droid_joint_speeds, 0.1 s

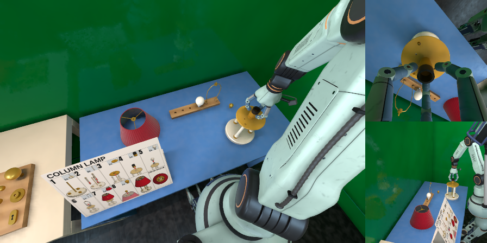R joints 41 14 124 8 37 -151, 281 -252 235, -1 1 -100, -23 97 1, 41, tips 0 -29 146, 25 15 146, -25 14 146. Torso joints 280. Base. Head -18 61. Camera 35 189 793, 46 -15 -87, -31 -95 0

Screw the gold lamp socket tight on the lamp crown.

[-0.04, -0.01, 0.01, -0.07, -0.02, -0.33, 0.71, 0.000, 0.000, 0.000, 0.000, 0.000, 0.000, 0.000, 0.000, 0.000, 0.000, 0.000, 0.000, 0.00, 0.00, 0.00]
